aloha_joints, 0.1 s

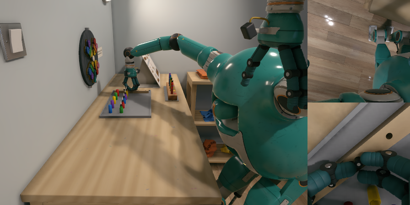R joints -44 110 45 62 -59 74 26, 390 -680 24, 0 5 -100, -62 78 4, 2, tips 0 -11 129, 12 10 131, -12 5 129. L joints 170 105 -82 131 -34 116 -17, 242 285 309, 0 0 -100, 0 -100 0, 126, tips 0 75 145, 12 -74 147, -12 -74 147. Torso joints 360. Base. Camera 580 645 441, -23 -91 -35, -97 25 0
[2.966, 1.840, -1.430, 2.278, -0.602, 2.020, -0.298, 1.00, 0.000, 0.075, 0.145, 0.012, -0.074, 0.147, -0.012, -0.074, 0.147, -0.764, 1.917, 0.789, 1.087, -1.030, 1.300, 0.452, 0.02, 0.000, -0.011, 0.129, 0.012, 0.010, 0.131, -0.012, 0.005, 0.129, 0.360, 0.000, 0.000, 0.000]

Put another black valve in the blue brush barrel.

[2.966, 1.840, -1.430, 2.278, -0.601, 2.021, -0.298, 1.00, 0.000, 0.075, 0.145, 0.012, -0.074, 0.147, -0.012, -0.074, 0.147, -0.721, 1.891, 0.827, 1.093, -1.086, 1.360, 0.472, 0.00, 0.000, -0.008, 0.128, 0.012, 0.005, 0.129, -0.012, 0.005, 0.129, 0.360, 0.000, 0.000, 0.000]
